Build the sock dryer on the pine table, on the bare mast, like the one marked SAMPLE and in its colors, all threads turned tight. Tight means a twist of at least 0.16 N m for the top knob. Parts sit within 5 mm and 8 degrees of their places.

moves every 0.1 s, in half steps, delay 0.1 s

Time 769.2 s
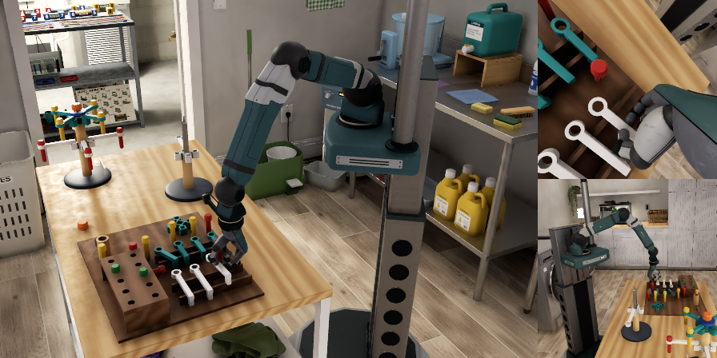C528 R467727564447580472570560538004t519532606i518559608m507544566e515597604

R485446557502546500500
R480462576502562498500
R477472585502568498500
R476478589502572500500
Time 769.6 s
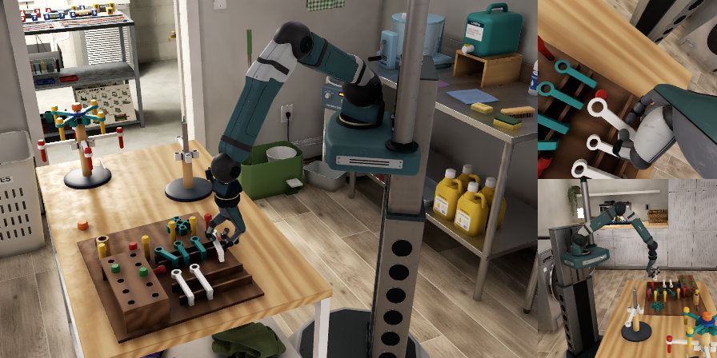C528 R463717577441580492579560511004t518532607i518559608m507545564e514589612

R474480591502576500500
R472482590502578500500
R472482590502578498500
R472482590502576500500
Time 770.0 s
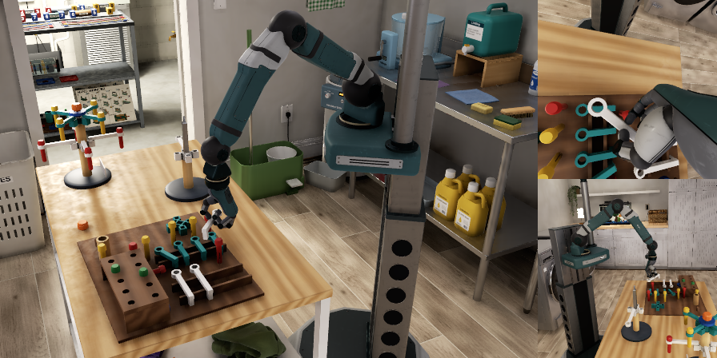C528 R458713597446580525574559469004t518532607i518559608m507545564e510585622

R472482588502576500500
R472482588502578500500
R470482588502578500500
R470482588502576500500
